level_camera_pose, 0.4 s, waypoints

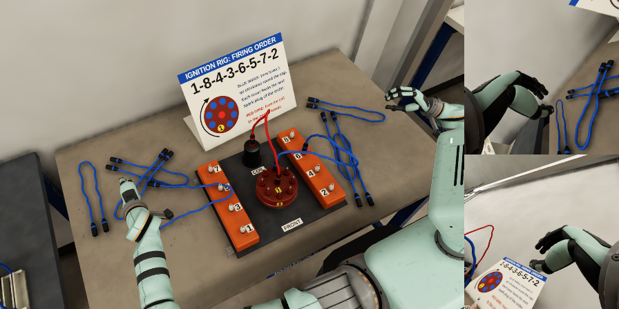R 454 785 717, -95 30 10, -28 -94 20, 22, tips 12 22 104, 20 57 105, 5 57 105. L -329 883 475, -37 83 41, 37 54 -76, 22, tips 12 -22 104, 20 -56 105, 6 -57 105. Base. Camera 1052, -2 83 56, 100 3 0
R614696429405530510472406520022t500500500i500500500m500500500 L418721369463583541537554424022t500500500i500500500m500500500 B500500500

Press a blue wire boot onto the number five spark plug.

Rm500501500 L434740361493600503551506414023i500499499m500500499
